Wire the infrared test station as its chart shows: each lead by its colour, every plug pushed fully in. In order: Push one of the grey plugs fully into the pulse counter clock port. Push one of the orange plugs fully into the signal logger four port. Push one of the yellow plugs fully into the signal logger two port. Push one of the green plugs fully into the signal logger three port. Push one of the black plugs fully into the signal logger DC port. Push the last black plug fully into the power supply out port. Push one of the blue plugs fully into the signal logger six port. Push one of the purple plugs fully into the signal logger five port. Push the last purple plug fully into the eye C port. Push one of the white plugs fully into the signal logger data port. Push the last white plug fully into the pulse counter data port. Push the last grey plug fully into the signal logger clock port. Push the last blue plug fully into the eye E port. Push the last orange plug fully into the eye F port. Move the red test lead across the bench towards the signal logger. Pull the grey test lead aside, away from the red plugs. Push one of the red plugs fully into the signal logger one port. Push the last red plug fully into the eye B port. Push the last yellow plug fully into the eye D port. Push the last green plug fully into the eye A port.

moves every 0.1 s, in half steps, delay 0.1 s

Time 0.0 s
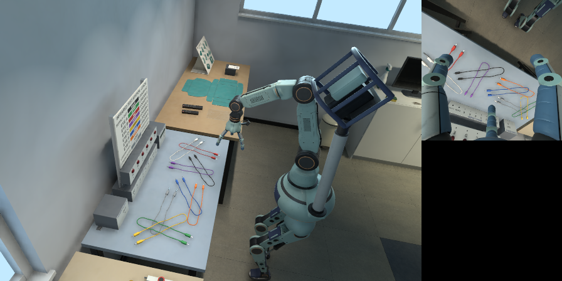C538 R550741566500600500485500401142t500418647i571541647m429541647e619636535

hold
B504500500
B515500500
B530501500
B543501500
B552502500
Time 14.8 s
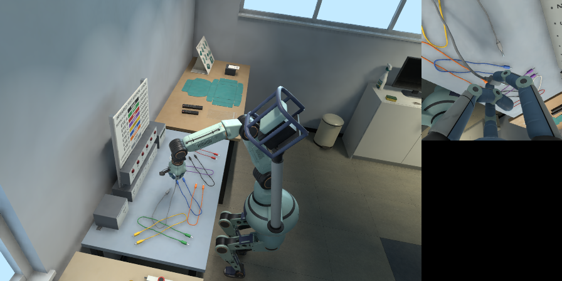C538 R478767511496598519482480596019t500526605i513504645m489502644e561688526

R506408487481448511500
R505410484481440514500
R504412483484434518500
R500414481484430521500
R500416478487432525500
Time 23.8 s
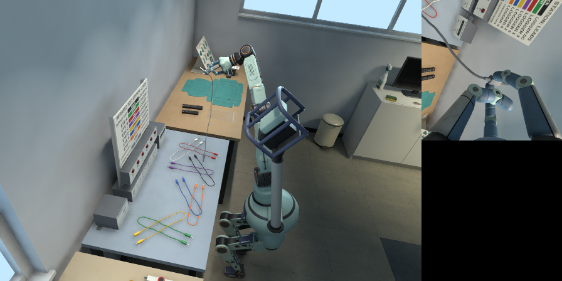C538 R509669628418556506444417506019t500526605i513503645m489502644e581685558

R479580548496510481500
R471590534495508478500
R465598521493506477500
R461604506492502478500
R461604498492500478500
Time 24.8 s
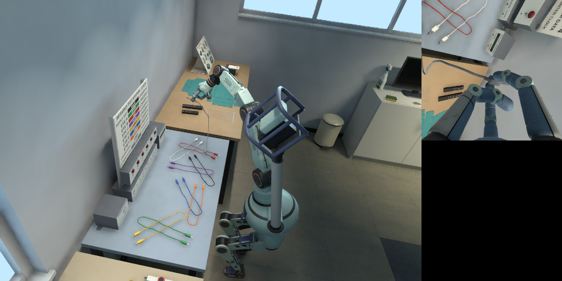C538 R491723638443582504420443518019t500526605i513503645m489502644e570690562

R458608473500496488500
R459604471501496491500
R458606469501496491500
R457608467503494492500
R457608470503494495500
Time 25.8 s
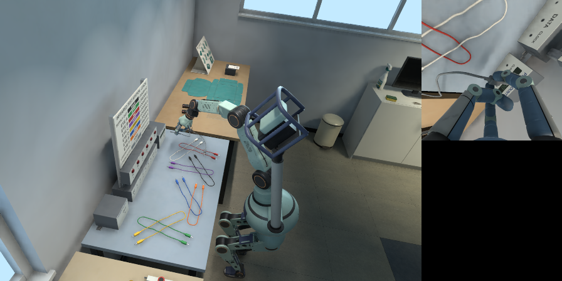C538 R468779624454589503411454508019t500526605i514503645m489502644e555698564

R476554485503496499500
R479550489
R478548490500498500500
R475542494500498500500
R475534498
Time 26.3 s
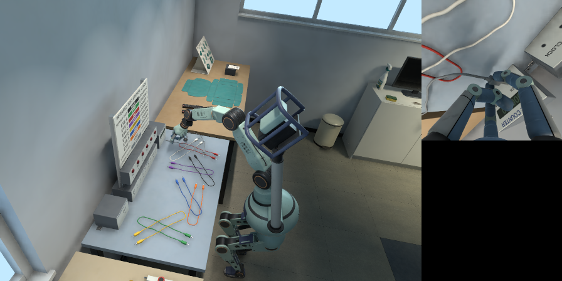C538 R461794621455589503411455505019t500526606i514503645m489502644e548704566

R483522501500498500500
R494508501
R500502500
R500500500
hold
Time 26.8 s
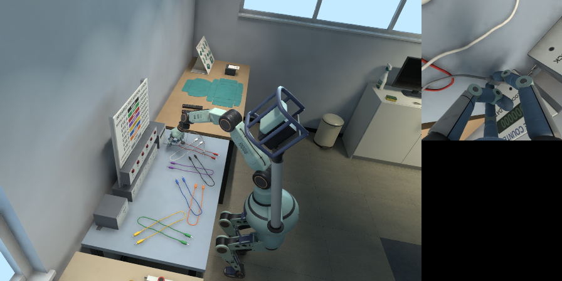C538 R457799621455589502411455504019t500526605i514503645m489502644e545708568

hold
R500500500
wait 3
R495498504500502500500t500500499
R490494508501504498500
R488494507499506497500
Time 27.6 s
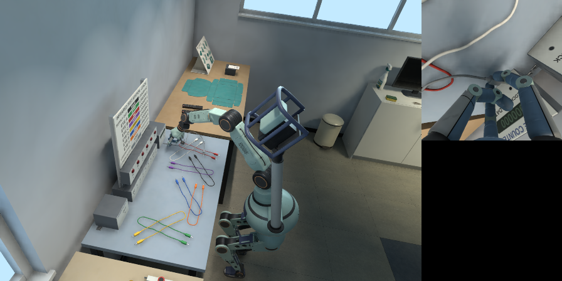C538 R457799621455589503411455505019t500526605i514503645m489502644e545708568

R488494507499506497500
R490496505t500500501
R492498502
R492500502
R489500502
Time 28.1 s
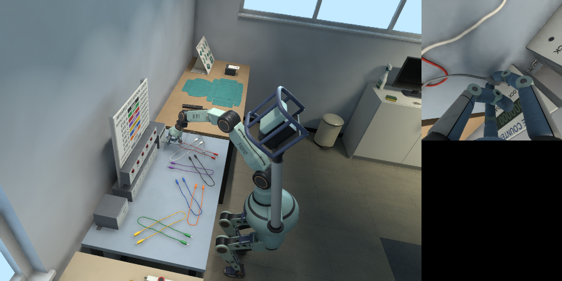C538 R454798623457590504410457508019t500526605i514503645m489502644e543710568

R490500501
R493500500
hold
R497500501
hold
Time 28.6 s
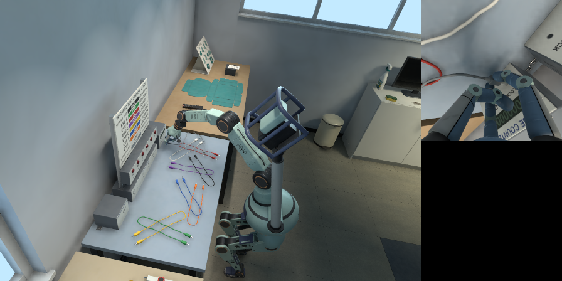C538 R452798623457590504410457508019t500526606i514503645m489502644e542712569

hold
hold
R499500502497500501500
R496500502492500502500
R492502505479500503500
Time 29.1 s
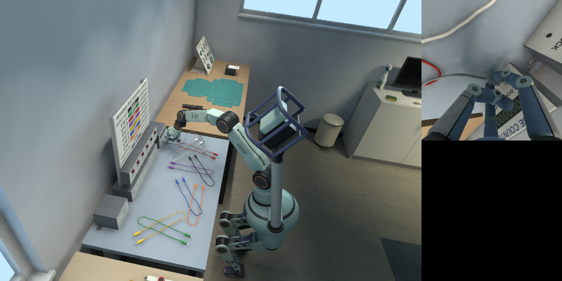C538 R451798623457590502410457509019t500526606i514503645m489502644e542712569

R488500507471500505500
R488500507475500505500
R489500502
R488500500513500499500
R488502497532500494500
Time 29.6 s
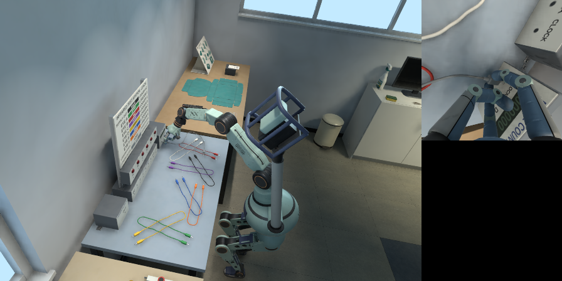C538 R449798624454588489411456515018t500526606i514500644m489500643e540719576

R492498495532500494500
R495498497523500498500
R498500499510500499500
R503500499498500499500
R503500499
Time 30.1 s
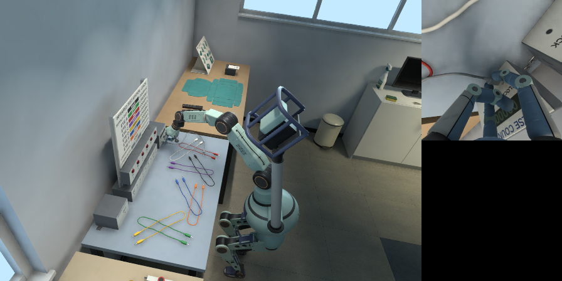C538 R449798623457590505410457507018t500526606i514501644m489500643e540714569

hold
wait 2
Rt500500499i507504499m493504499
hold
Ri507504499m493504499
Rt500500501i507505501m492506500
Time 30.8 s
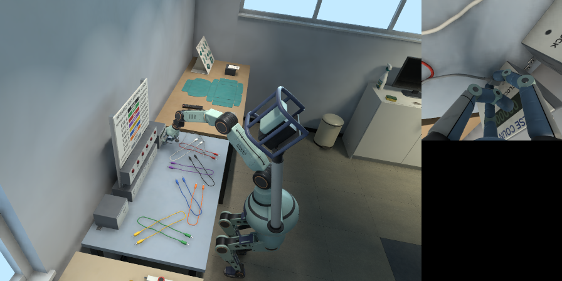C538 R449798623457590504410457508023t500526605i517504644m486503642e540714570

Ri501503502m497505502
Rt500500502i497503503m500504504
Rt500500502m504501503
Ri496501501m503500502
hold
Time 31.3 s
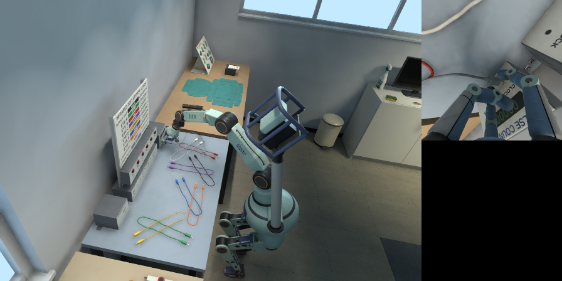C538 R449798623457590504410457508030t500527607i519509646m481509646e540714570

Rm501500501
hold
hold
R522490495499510502500
R541482491499518502500
R531486492
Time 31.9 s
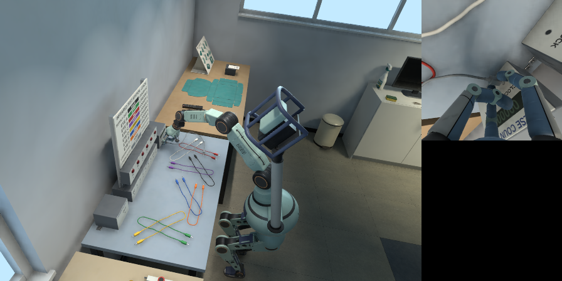C538 R451797623457590505411457511028t500526608i517509647m483509647e542712569

hold
hold
R500500500
hold
hold
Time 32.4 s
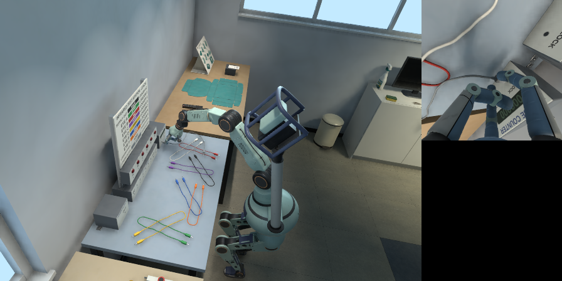C538 R455795622457590507411456515028t500527607i517509647m483509647e544708567

Ri492496500m508496500
hold
Ri492496500m508496500
Ri494497499m506497499
Ri497498500
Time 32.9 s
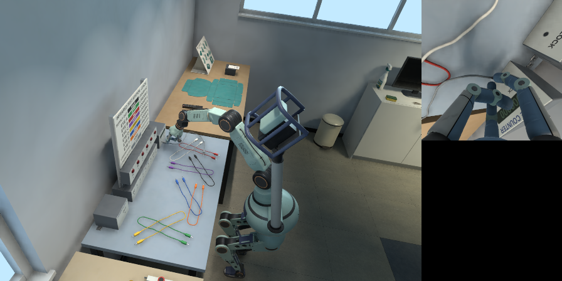C538 R455795622457590507411456515018t500527607i510506647m490506647e544708567

hold
hold
Rt500500499
Rt500500497
Rt500500498
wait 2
R497506501t500500501
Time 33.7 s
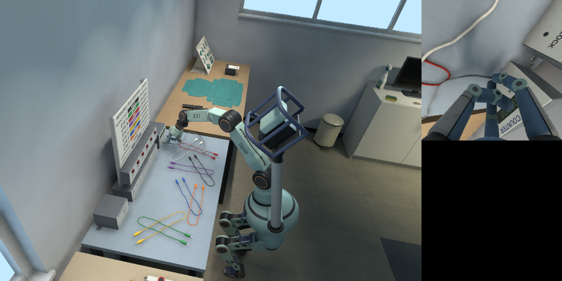C538 R455795622457590507411456515013t500526605i508504647m493504646e544708567

R494510501
R492508502t500500502
R490502501
R484498502i498500499
R479498503t500500498i498503500m501503501
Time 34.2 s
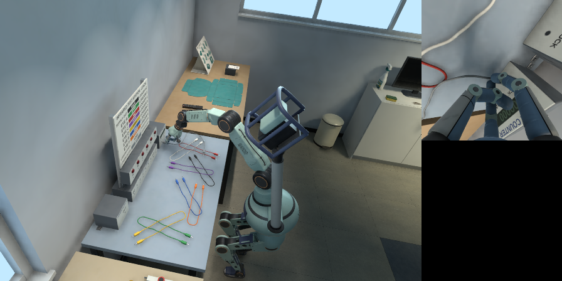C538 R453797622457590507411456515012t500526607i508502646m493502646e543709567

R475498503500502500500t500500497i497507501m501507502
R475500503i496514502m502513503
R476502504i499516504m500516505
Ri501517504m498517505
R487502501
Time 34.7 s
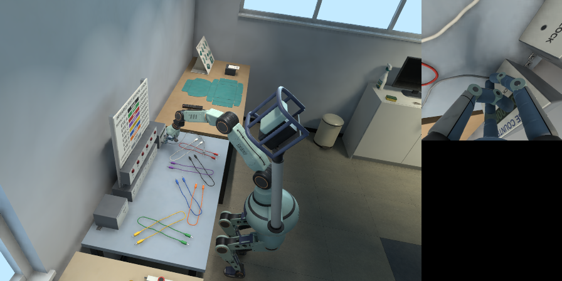C538 R450796623458590507411457515012t500527604i507500646m493500647e541712568

hold
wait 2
R504502498
R518498497
R507472507i500500499m501501498
R491448518i500494497m500496497
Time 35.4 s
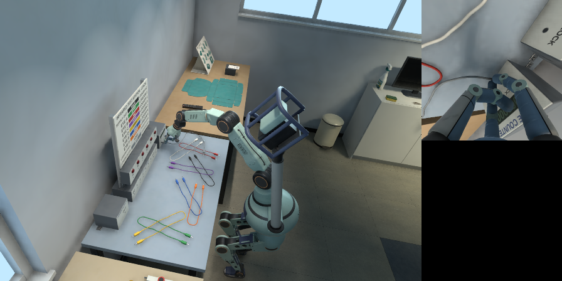C538 R452796622458590507411457515017t500526605i507508648m492508649e542710567

R490462515i499491497m500492497
R497488505i499497499m501496498
Rt500500501m501499500
Rt500500502i500501501m501501500
Ri508505500m493506500
